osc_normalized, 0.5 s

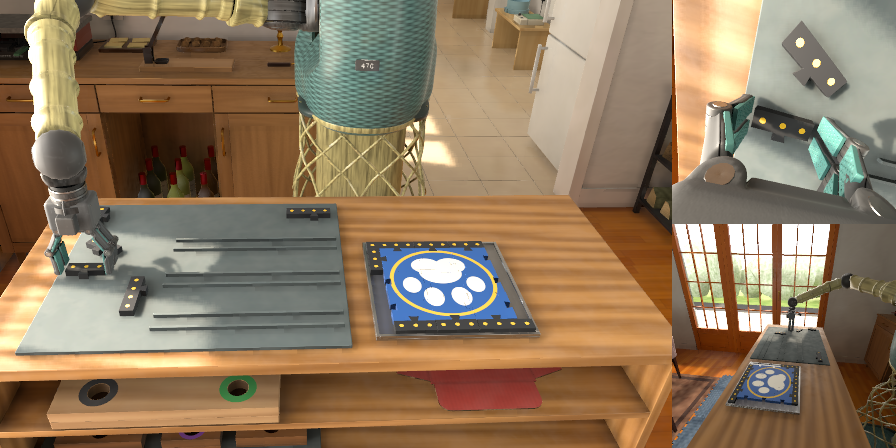R 757 -542 31, 0 0 -100, -9 100 0, 82. Base. Camera 1680 -42 725, -85 -2 -53, -3 100 2

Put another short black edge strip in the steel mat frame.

[0.000, -0.005, -0.001, 0.000, 0.000, 0.000, -0.14, 0.000, 0.000, 0.000]
